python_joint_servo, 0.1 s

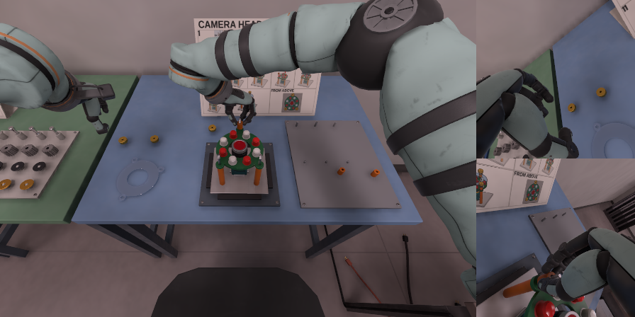R joints 116 14 -105 68 -123 120 -80, 519 -4 133, -2 -2 -100, 33 -95 1, 7, tips 13 27 104, 20 44 104, 5 49 105. L joints 92 91 -76 133 96 -95 116, 447 285 203, 0 -1 -100, -94 -34 0, 25, tips 13 -13 91, 13 -66 91, 5 -36 63. Torso joints 252. Base. Head 0 48. Camera 131 3 509, 58 0 -82, 0 -100 0
right.servo_j([2.022, 0.253, -1.832, 1.194, -2.153, 2.092, -1.389])
right.gripper.move(0.007)
right.move_thumb(0.013, 0.027, 0.104)
right.move_index(0.020, 0.044, 0.104)
right.move_middle(0.005, 0.049, 0.105)
left.servo_j([1.613, 1.586, -1.324, 2.319, 1.672, -1.662, 2.031])
left.gripper.move(0.025)
left.move_thumb(0.013, -0.013, 0.091)
left.move_index(0.013, -0.066, 0.091)
left.move_middle(0.005, -0.036, 0.063)
torso.move(0.252)
base.move(0.000, 0.000, 0.000)
head.move(-0.001, 0.839)

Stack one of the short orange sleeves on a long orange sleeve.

right.servo_j([2.013, 0.252, -1.833, 1.198, -2.157, 2.084, -1.378])
right.gripper.move(0.000)
right.move_thumb(0.011, 0.038, 0.101)
right.move_index(0.020, 0.045, 0.104)
right.move_middle(0.005, 0.042, 0.102)
left.servo_j([1.614, 1.585, -1.324, 2.320, 1.673, -1.663, 2.032])
head.move(-0.002, 0.837)
